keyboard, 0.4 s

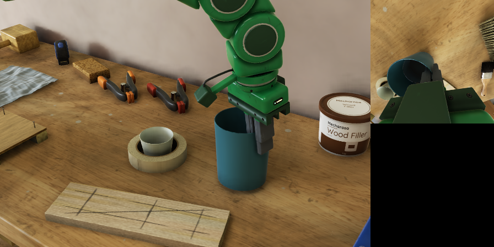R 118 426 666, 13 99 10, 55 1 -84, 8. Camera 531, -1 50 87, 100 3 0

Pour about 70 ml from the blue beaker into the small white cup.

> a45 r29 w17 k9 q6 l7 x3
